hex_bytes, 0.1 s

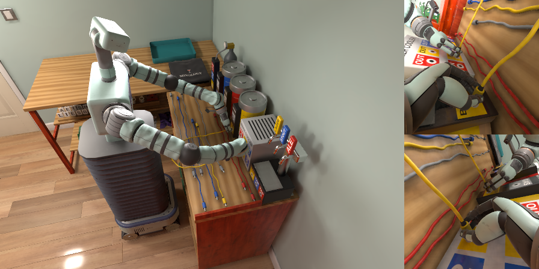R 192 1062 872, 31 95 7, -21 0 98, 10, tips 13 27 104, 21 50 105, 5 50 105. L 150 1057 1053, 36 93 10, -28 0 96, 9, tips 15 -27 104, 22 -50 106, 6 -49 104. Base. Camera 1114, -1 72 69, 100 1 0

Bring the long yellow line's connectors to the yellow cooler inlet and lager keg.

8097FA802800800800FFF7F478E84080684882380983C8218157FC7F7800800800FFF7F58818478097BB81E8017CE81A800800800
